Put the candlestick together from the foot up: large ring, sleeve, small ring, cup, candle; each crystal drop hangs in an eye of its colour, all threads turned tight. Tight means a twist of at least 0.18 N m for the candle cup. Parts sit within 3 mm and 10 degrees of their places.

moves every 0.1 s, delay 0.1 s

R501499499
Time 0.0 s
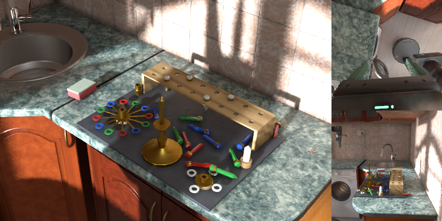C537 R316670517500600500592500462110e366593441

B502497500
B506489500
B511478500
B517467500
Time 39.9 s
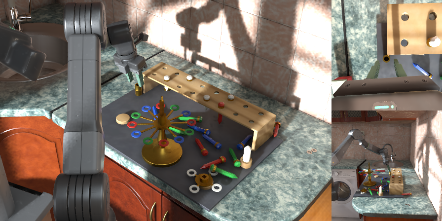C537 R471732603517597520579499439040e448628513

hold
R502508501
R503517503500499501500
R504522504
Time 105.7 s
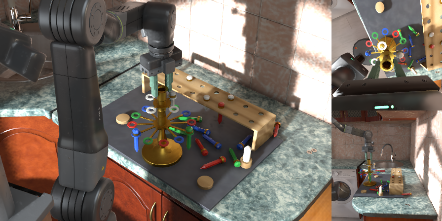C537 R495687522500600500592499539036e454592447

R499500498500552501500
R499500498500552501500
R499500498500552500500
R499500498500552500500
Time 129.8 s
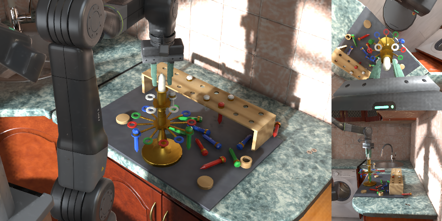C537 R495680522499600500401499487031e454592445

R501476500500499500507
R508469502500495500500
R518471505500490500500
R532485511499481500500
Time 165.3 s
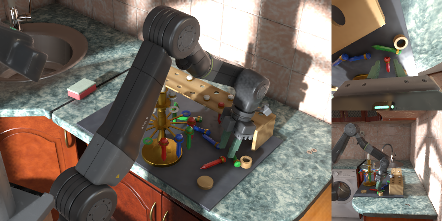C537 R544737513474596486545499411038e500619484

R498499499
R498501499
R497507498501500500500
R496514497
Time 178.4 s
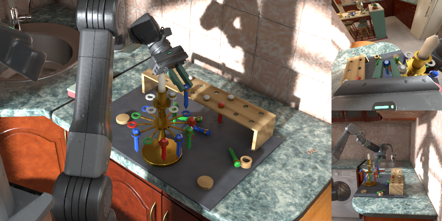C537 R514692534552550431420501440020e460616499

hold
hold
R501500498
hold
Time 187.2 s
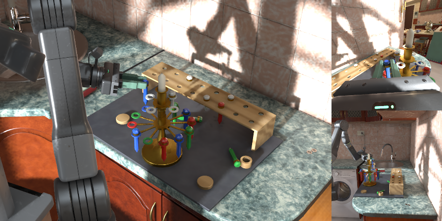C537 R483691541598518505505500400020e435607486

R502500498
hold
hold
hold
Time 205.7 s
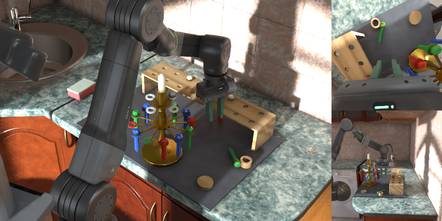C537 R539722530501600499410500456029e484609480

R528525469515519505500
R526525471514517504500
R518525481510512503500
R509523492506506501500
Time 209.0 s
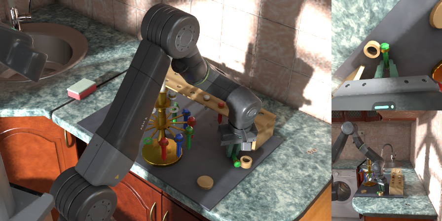C537 R550745520496598521402500481013e499615479

R483483496501495500500
R480484495501491500500
R485495495500492500500
R491507497500495500500
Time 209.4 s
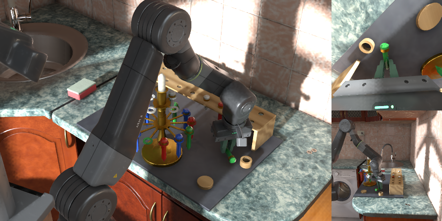C537 R543739518494598521404500473013e494611475

R496508499500497500500
hold
hold
hold
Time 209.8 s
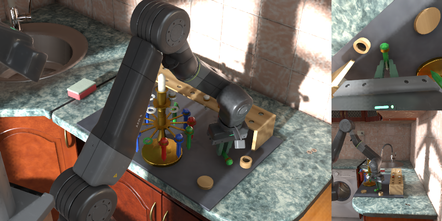C537 R542741518494598521405500469013e494612476

R499503499
R499506499
R499507499500501500500
R499506499500501500511
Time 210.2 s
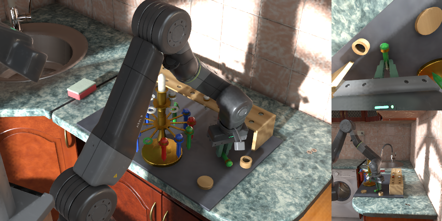C537 R542743518494598521405500470013e495613477

R499504499
hold
hold
hold
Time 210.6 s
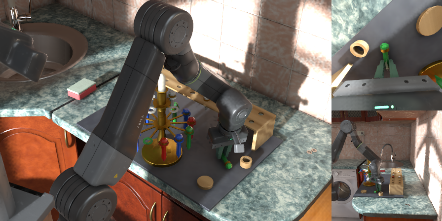C537 R542745518494598521405500470024e496613478

hold
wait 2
R500489498
R501480495501500500514
R503476485505500501500
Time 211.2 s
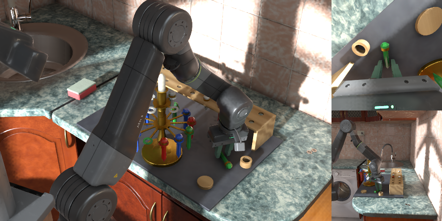C537 R542740517494597521405500470024e494611475

R507478475509500503500
R510484467512499504500
R510492466513499504500
R506504478510499504500
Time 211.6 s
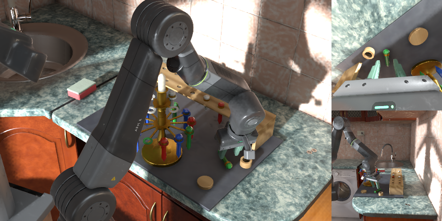C537 R547734503488591539405500469038e497607463

R502511491505499502500
R500509499502500501500
hold
hold
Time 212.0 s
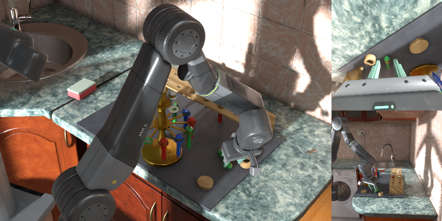C537 R547737502486590542405500469038e501609462

R497507502
R497515506
R497516507
R497513506500500499500
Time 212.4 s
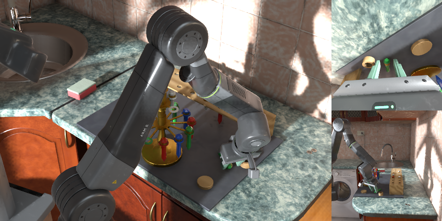C537 R547742504486590541405500469038e504612465

R497508503
R498503502500500500462
hold
hold
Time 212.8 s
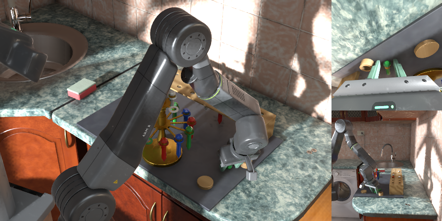C537 R546745505486590541405500469038e505613466

R498500499
hold
hold
R498498499
R498487498499499499500
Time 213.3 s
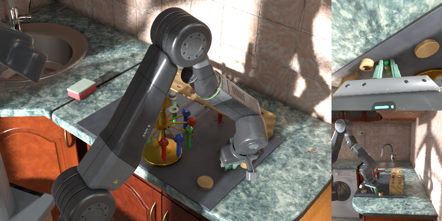C537 R546745505487590542405500469020e505613466

R496474497498498499500
R488465491493496497500
R480461483487493495500
R474460477482490493500
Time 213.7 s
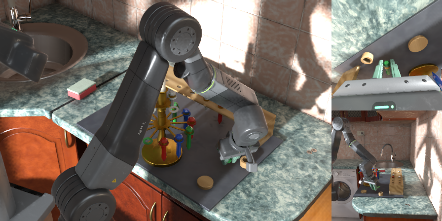C537 R543733503488593534407501465020e492604461

R472461474480489491500
R472461474480489489500
R471461474480488488500
R470461475480488487500
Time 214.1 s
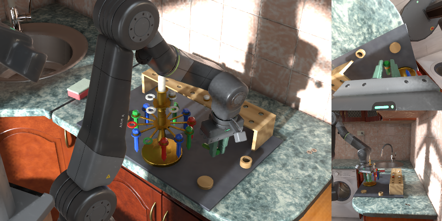C537 R531716492499600505414501450020e470595452

R470461478480488485500
R467462483479487483500
R464465489479486482500
R461470499479486481500
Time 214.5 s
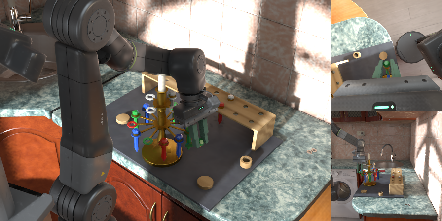C537 R517700483524594476426503433020e453591439

R460476508480486481500
R460484519482487481500
R461491527484488482500
R462496532486488482500
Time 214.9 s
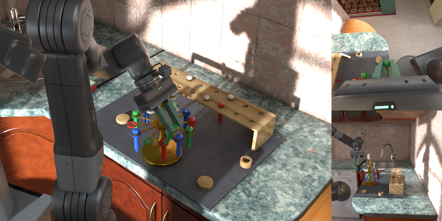C537 R500690488556573461442502419020e450592443

R464499532488489483500
R472506524491492487500
R482512515494495492500
R492510506497498496500
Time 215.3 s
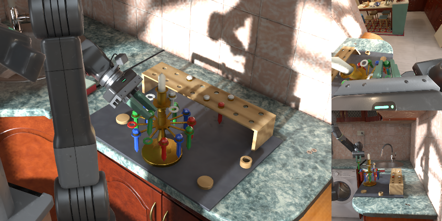C537 R487691500576551461454500411020e443596461

hold
hold
R501500499
hold
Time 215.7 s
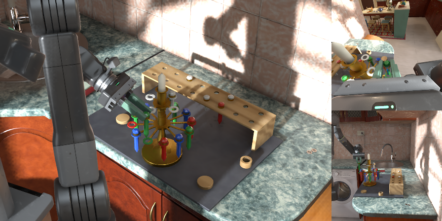C537 R486692501578549461455500411020e442596463

hold
R501500499
R502501499
hold
hold
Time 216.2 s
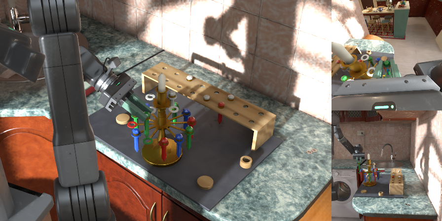C537 R486693501578549461455500411020e442596463

hold
R501505499502500500500
R501511499503500499500
R501517500
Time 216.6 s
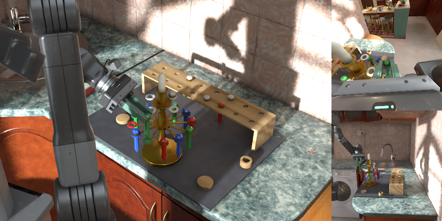C537 R486695501578549462455502411020e442597465

R500522500
R500524500
R500524499
R500523499
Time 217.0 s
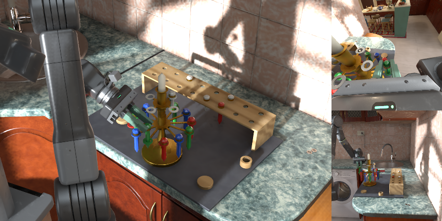C537 R486705501578549462455503411020e440600474

R500521499
R501515500
R501509499500500501512
R500504499
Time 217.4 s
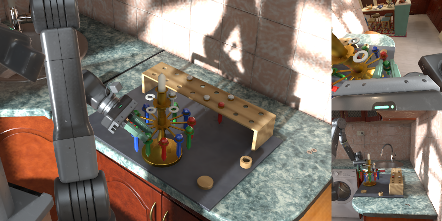C537 R486712501578549462455502411020e438603480

R500501499501500500500
hold
hold
hold
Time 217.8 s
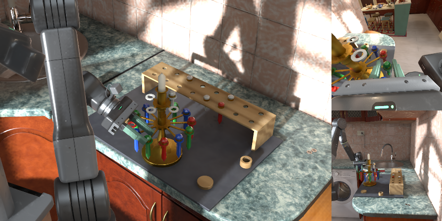C537 R486713501578550462455503411032e438603480

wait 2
R494488502
R488475504500500501506
R486462502501501502500
R487454499502502504500
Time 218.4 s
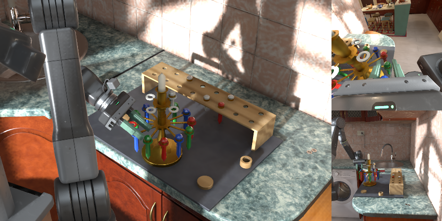C537 R483705503578551462455503411035e439599471

R489449495503503506500
R491447493503504507500
R493446493504504507500
R496447496504504507500
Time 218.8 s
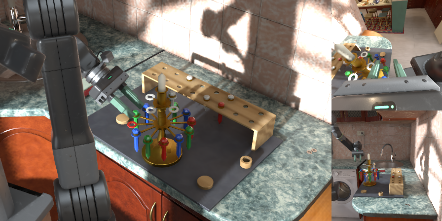C537 R477680501570561462450503413038e445593448

R504449503504504508500
R515453511505505509500
R527464520506505510500
R536475527506505509500
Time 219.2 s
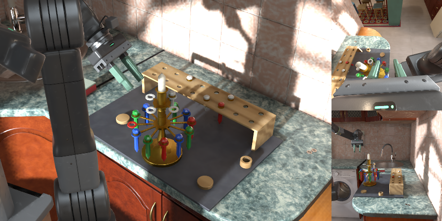C537 R481662503559571463445502417038e449591439

R542485532505505508500
R544493534505504507500
R545498534505503507500
R545501534505503506500
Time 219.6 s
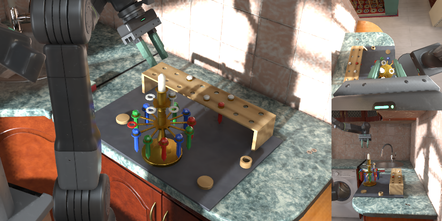C537 R499656517547581465439501421038e452593452

R545502534505503506500
R545502534505503506500
R545502533505503505500
R545503533506504505500
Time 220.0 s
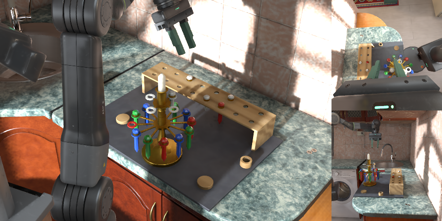C537 R518657532537588469435500424038e460598469

R544504533506504506500
R543507533506503506500
R542514532507504507500
R538521530508504507500
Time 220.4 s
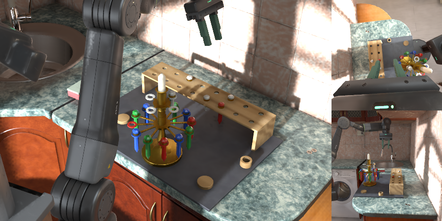C537 R537659547526593475431500428038e474609486

R531533525509504508500
R521543519509505508500
R509550510508505507500
R499553502507504506500
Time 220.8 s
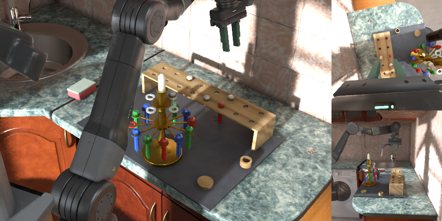C537 R549675557513598485426500433038e484617493

R492554497507503506500
R489554495507503505500
R489553495506503505500
R490550495506503504500
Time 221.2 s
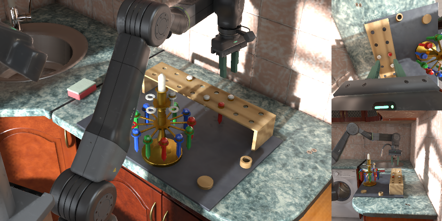C537 R546700556504600495422500437038e486617492

R494542496504502503500
R496530497502501502500
R498516499
hold
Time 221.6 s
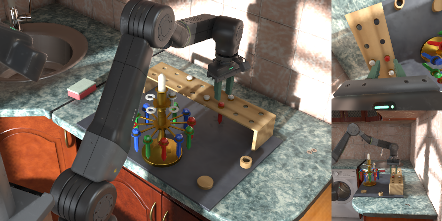C537 R544717555499600499421499439038e487619493

hold
hold
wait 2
R499498499
R498498499
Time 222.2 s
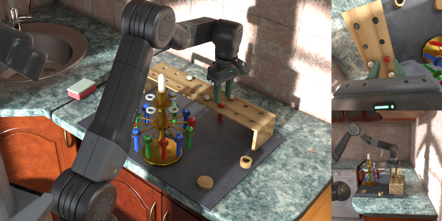C537 R544716555500600499421499439038e487619493

hold
hold
hold
R499507499
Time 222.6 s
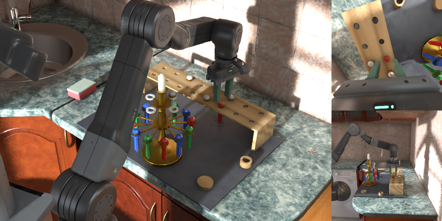C537 R544716555500600499421499439038e487619493

R499515499
R498517499501500499500
R498513499
R499508499
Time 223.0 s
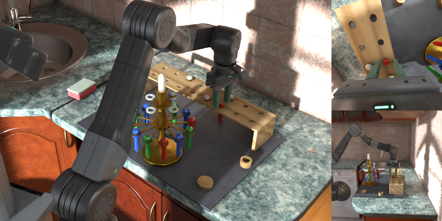C537 R543723555500600500421500439038e488620495

R499504499500501500462
R499501499
hold
hold
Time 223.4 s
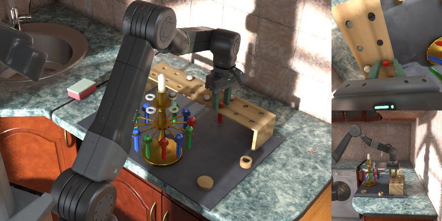C537 R543724555500600500420500440026e488621495

hold
hold
R500497499
R499486499
R499474499
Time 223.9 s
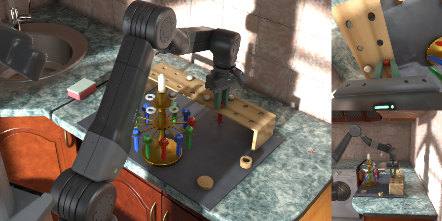C537 R543723555500600500420500440020e488620494

R499463499
R498457499500499500500
R492456501500497500500
R483459505500495500500
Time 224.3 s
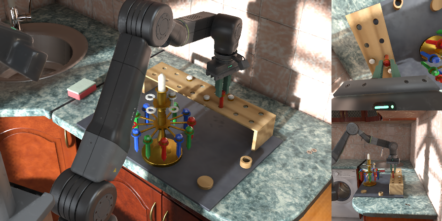C537 R542705555500600500422500438020e484615489

R469468511500492500500
R456478515500488500500
R449483516500486500500
R449484516500485500500
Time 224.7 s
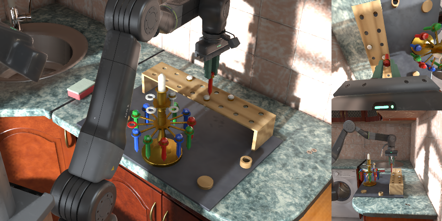C537 R528695560501600500431501428020e474610487

R449484515500485500500
R449485511500485501500
R448485503500483501500
R448488493500481500500
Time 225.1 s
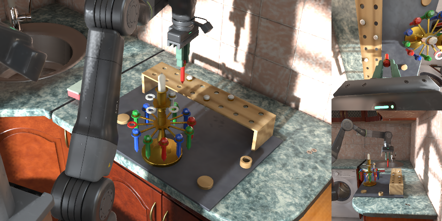C537 R506688566500600500449500414020e464606485

R452492480500480500500
R458496468500481501500
R467500458500482501500
R474503452500483500500
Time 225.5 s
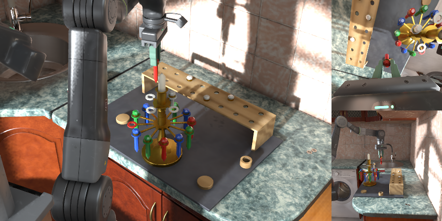C537 R484686554500600500480501402020e456598470

R479505449500485500500
R481506448499486500500
R483507448499486500500
R484508451500487501500
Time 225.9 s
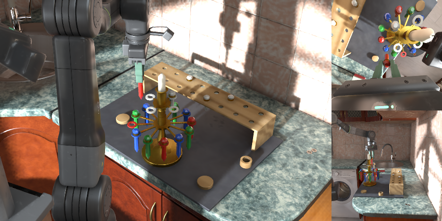C537 R477688534501600500500500400020e451593450

R488512463500490501500
R493515477499494500500
R497510490499497500500
R499503497
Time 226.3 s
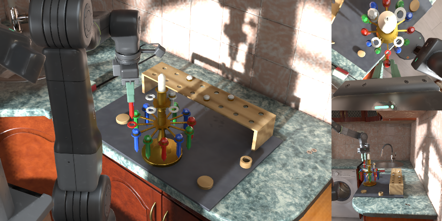C537 R472694520500600500513500401020e450592442

hold
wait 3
R501500500
hold
hold
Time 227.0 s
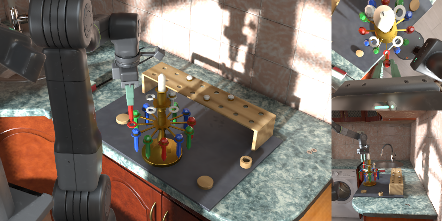C537 R472694520500600500513500401020e451592442

hold
R500505500
R501511500
R501517500
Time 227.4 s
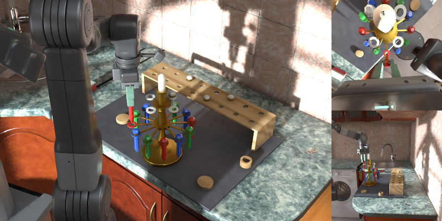C537 R472696521500600500513500401020e451592443

R500522499
R500524500
R500524500
R500524499
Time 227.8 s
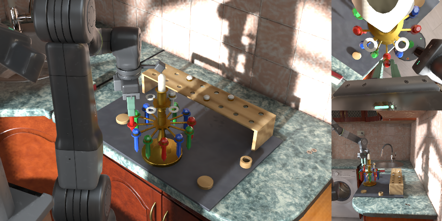C537 R473707521500600500513500401020e451593450

R500522499
R500516499
R500510499500500500512
hold
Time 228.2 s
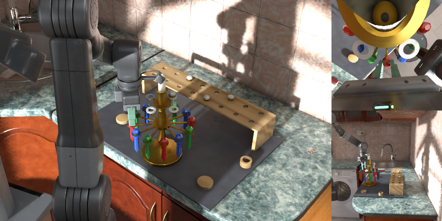C537 R473714521500600500513500401020e451594455

hold
R500499500
hold
hold
R500487499
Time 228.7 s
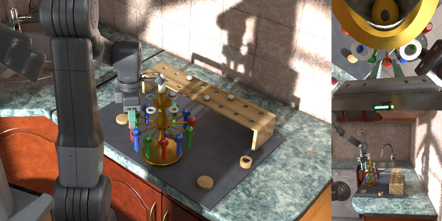C537 R473714521500600500513500401032e452594455

R501473502500500500506
R504466514500501499500
R508466528500503497500
R512469538500504496500
